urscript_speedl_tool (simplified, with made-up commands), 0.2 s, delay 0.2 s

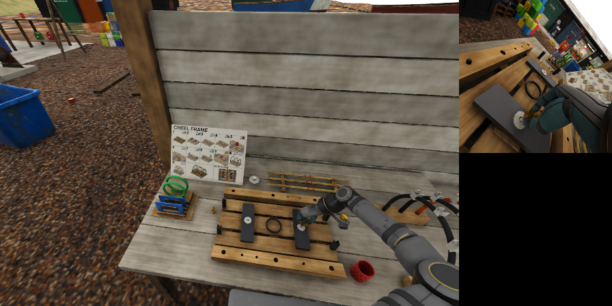R 310 731 407, 0 100 0, -98 0 21, 5, tips 13 27 104, 13 53 105, 6 37 53. Base. Camera 815, 0 65 76, 100 0 0

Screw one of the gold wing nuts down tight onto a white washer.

speedl(in_tool([0.001, -0.001, 0.003, 0.00, 0.00, 0.00]), a=5)
rq_move(255)
set_thumb([0.000, 0.000, 0.000])
set_index([0.000, 0.000, 0.000])
set_middle([0.000, 0.000, 0.000])
set_base([0.000, 0.000, 0.00])
